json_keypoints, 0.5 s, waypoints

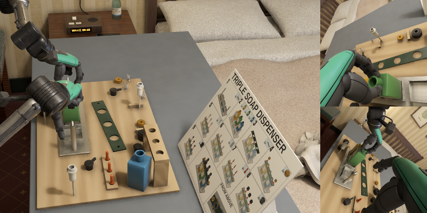R 479 -234 239, 14 26 -96, 16 95 28, 96, tips 15 -12 123, 23 106 124, 6 106 125, -10 40 66, -21 39 60. L 503 16 160, 1 -1 -100, -89 -45 0, 17, tips 15 -30 124, 23 -60 125, 6 -65 125, -10 -43 56, -22 -42 51. Base. Camera 483 -1174 902, 20 80 -56, 98 -22 4
{"right": {"points": [462.6, -265.1, 354.3, 469.7, -289.4, 223.4, 488.2, -179.4, 255.4], "thumb": [15.1, -12.3, 123.0], "index": [23.2, 105.6, 124.3], "middle": [5.9, 106.4, 125.3], "ring": [-9.8, 39.9, 66.1], "little": [-21.1, 38.8, 59.8]}, "left": {"points": [501.5, 17.4, 280.2, 486.0, 7.4, 160.2, 519.2, 24.3, 160.3], "thumb": [15.4, -30.1, 124.1], "index": [23.4, -59.7, 125.2], "middle": [6.1, -64.9, 125.4], "ring": [-10.0, -42.8, 56.1], "little": [-21.8, -41.6, 51.0]}, "base": [0.0, 0.0, 0.000]}

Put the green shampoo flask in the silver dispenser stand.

{"right": {"points": [462.3, -265.8, 353.9, 469.5, -290.1, 223.1, 488.0, -180.2, 255.1], "thumb": [14.9, -12.0, 123.1], "index": [23.1, 105.8, 124.2], "middle": [6.0, 106.4, 125.3], "ring": [-9.8, 40.1, 66.5], "little": [-21.5, 38.7, 60.6]}, "left": {"points": [501.5, 12.6, 271.0, 493.3, 9.8, 150.8, 514.0, 20.7, 151.4], "thumb": [16.3, -45.3, 119.6], "index": [22.3, -53.6, 123.0], "middle": [5.9, -55.0, 121.4], "ring": [-10.4, -41.4, 56.6], "little": [-21.1, -40.6, 52.0]}, "base": [-0.1, -0.1, 0.000]}
